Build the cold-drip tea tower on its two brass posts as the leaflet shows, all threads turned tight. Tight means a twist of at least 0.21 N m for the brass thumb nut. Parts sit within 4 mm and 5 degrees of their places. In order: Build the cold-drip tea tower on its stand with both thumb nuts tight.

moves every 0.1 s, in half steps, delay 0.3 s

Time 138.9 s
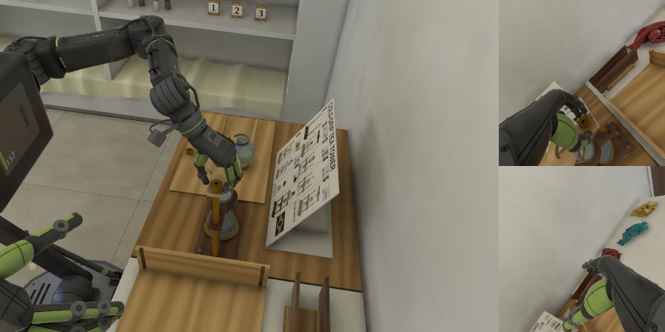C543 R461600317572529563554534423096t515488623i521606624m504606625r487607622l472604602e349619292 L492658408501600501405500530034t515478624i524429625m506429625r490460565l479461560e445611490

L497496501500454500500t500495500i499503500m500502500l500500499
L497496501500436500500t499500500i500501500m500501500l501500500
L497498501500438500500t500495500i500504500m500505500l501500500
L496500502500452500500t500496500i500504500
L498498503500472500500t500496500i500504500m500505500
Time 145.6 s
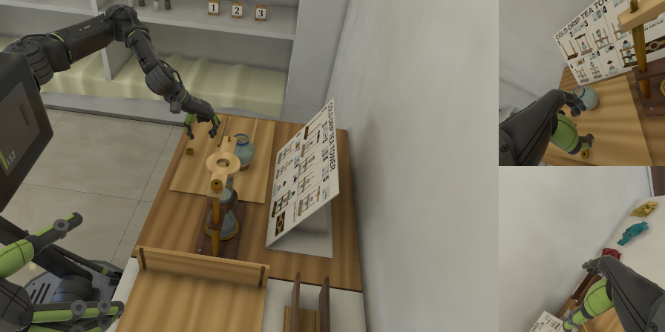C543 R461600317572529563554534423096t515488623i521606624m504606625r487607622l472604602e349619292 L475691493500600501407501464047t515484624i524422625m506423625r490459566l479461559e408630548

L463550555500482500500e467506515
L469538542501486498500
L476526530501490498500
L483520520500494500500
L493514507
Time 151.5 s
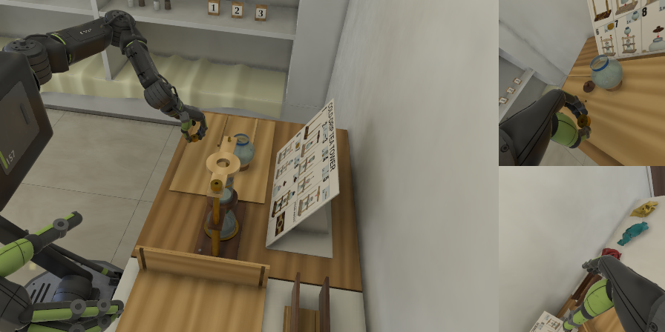C543 R461600317572529563554534423096t515488623i521606624m504606625r487607622l472604602e349618292 L470698500499600501427500432020t516469624i524434625m506434625r490457556l478458551e413632544

L530418441499480502500e558464439
L531418439500482500500e552444433
L531422439502482501500e546422425
L532424438502480501500e536414417
L534424436500480500500e527408406
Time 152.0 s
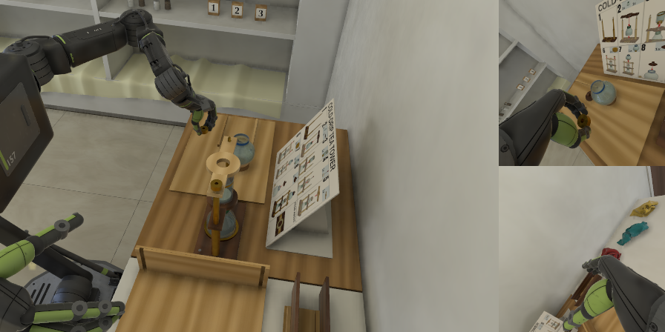C543 R461600317572529563554534423096t515488623i521606624m504606625r487607622l472604602e349618292 L479676483497600501442499419020t516469624i524434625m506434625r490457556l478458551e430620527

L535430434499480502500e519416399
L536438433499480502500e514430393
L535452434500482500500e510446390
L531466439501486498500t502484495e510474402
L524478451500488500500e511498424
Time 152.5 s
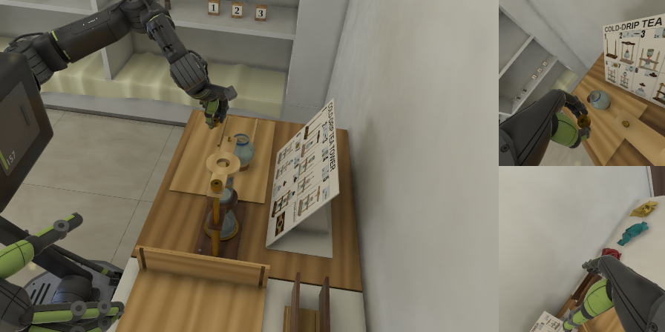C543 R461600317572529563554534423096t515488623i521606624m504606625r487607622l472604602e349618292 L489656465496600501458499409020t516469624i524434625m506434625r490457556l478458551e437598501

L517488466500492500500
L509496482500496500500
L503504495500498500500
L499506502
L498504503
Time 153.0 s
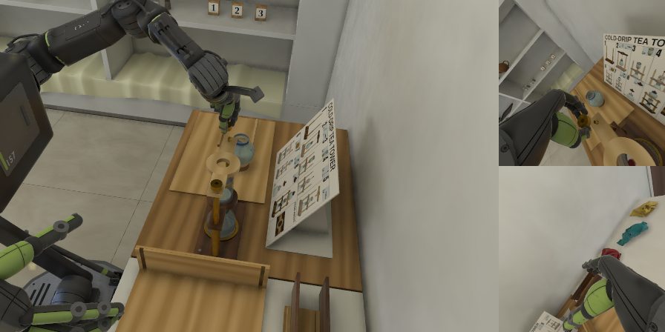C543 R461600317572529563554534423096t515488623i521606624m504606625r487607622l472604602e349619292 L497649451495600501469500405020t516469624i524433625m506434625r490457556l478458551e440595483

L497502501
hold
hold
L498498503
hold
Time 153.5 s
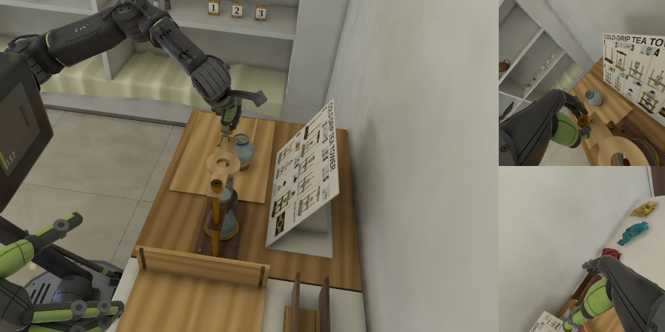C543 R461600317572529563554534423096t515488623i521606624m504606625r487607622l472604602e349619292 L497651450495600501470500405020t516469624i524433625m506434625r490457556l478458551e440596482

hold
hold
L497496505
hold
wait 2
L501506506
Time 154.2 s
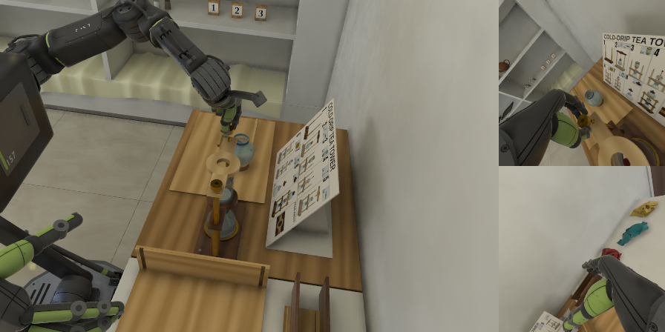C543 R461600317572529563554534423096t515488623i521606624m504606625r487607622l472604602e349619292 L497651451495600501470500405020t516469624i524433625m506434625r490457556l478458551e440596482

L504514509
L502512508
L500506504
L498502503
L496502502
hold
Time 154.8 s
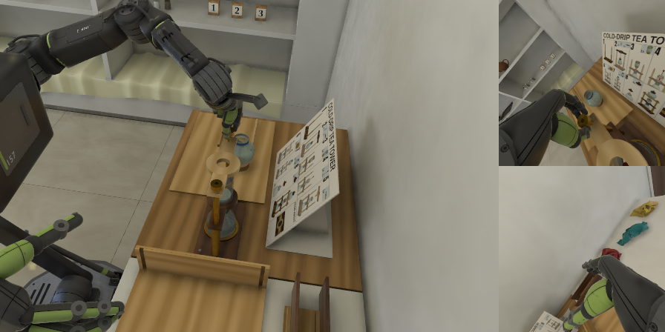C543 R461600317572529563554534423096t515488623i521606624m504606625r487607622l472604602e349619292 L498654452495600501470500405020t516469624i524433625m506434625r490457556l478458551e441598483

L499498502
hold
hold
hold
hold
